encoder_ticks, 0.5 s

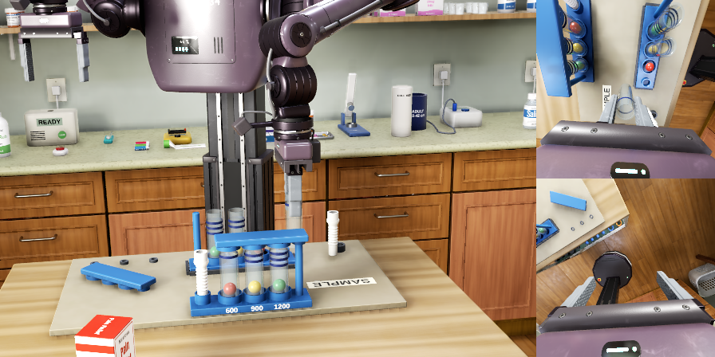R joints -21 139 43 123 -69 42 160, 392 -206 337, 0 0 -100, 0 -100 0, 110. L joints 108 49 -122 93 -71 10 65, 511 300 133, 0 0 -100, -92 -39 0, 29. Torso joints 792. Base. Camera 1679 588 498, -93 -26 -25, -27 96 -2
1804,3634,2541,3452,1262,2528,3865,110,3277,2611,661,3104,1239,2167,2786,29,792,0,0,2048

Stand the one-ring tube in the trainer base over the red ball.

1804,3635,2541,3451,1263,2528,3865,110,3261,2564,703,3205,1233,2140,2933,26,791,0,0,2048
